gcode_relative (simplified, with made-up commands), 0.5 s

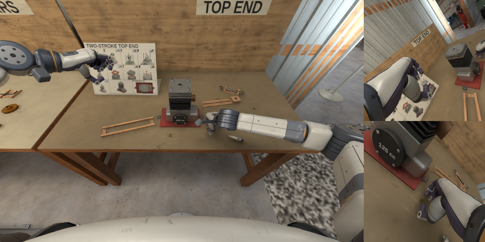R 539 -142 8, 1 0 -100, 99 10 1, 13, tips 17 27 106, 18 67 107, 6 43 75, -10 40 66, -21 39 60. L 581 279 292, 35 -36 -87, -61 62 -50, 20, tips 17 -22 106, 17 -71 108, 6 -43 74, -10 -40 66, -21 -39 59. Base. Head 0 50. Camera 127 0 566, 64 0 -77, 0 -100 0

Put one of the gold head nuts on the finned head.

T1 G91 G1 X0.0 Y-0.5 Z-9.5 A0.0 B0.0 C0.0 S13.1
T2 G91 G1 X0.0 Y0.0 Z0.0 A0.0 B0.0 C0.0 S20.3
